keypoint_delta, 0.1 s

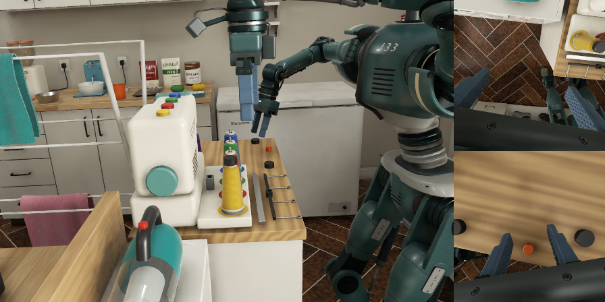R 90 404 1336, -28 95 -12, -39 0 92, 50. L 32 151 663, 0 100 0, 14 0 99, 110. Base. Camera 480, -2 33 94, 100 5 0

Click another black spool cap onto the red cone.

R498513549498501503503499505 L500500500 B500500500
